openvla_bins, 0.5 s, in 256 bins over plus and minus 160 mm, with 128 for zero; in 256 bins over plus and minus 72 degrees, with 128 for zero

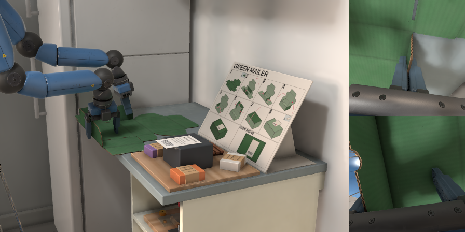R -266 58 1639, -10 83 55, 90 -16 40, 94. L -191 -20 1830, 21 91 35, -40 -25 88, 7. Base. Camera 1350, 0 -96 -27

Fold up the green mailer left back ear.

134 128 130 128 128 128 239 130 127 130 128 128 128 1 128 128 128
